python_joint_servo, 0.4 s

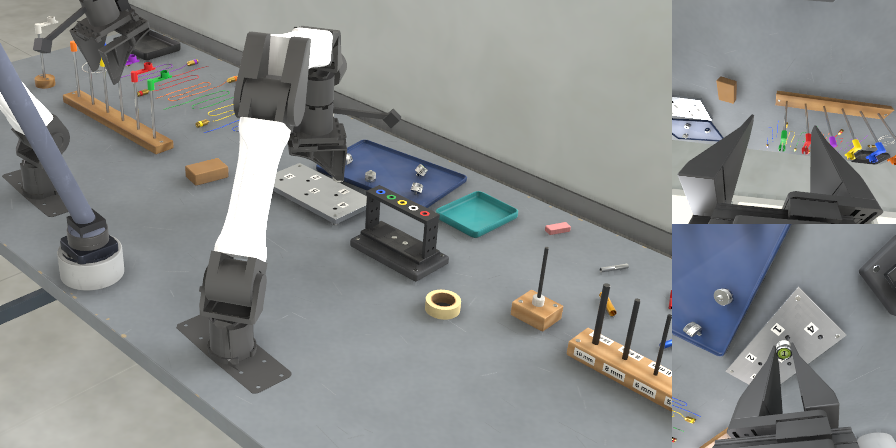R joints 35 38 67 72 89 -112, 462 -64 62, 3 4 -100, -54 -84 -5, 19. L joints -8 -30 110 81 87 -7, 215 317 189, 32 -1 -95, 1 100 -1, 75. Camera -579 -1245 885, 57 65 -51, 76 -65 3
right.servo_j([0.610, 0.671, 1.162, 1.259, 1.551, -1.954])
right.gripper.move(0.019)
left.servo_j([-0.133, -0.521, 1.921, 1.419, 1.519, -0.130])
left.gripper.move(0.075)

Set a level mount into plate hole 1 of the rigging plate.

right.servo_j([0.611, 0.679, 1.161, 1.271, 1.563, -1.982])
right.gripper.move(0.014)
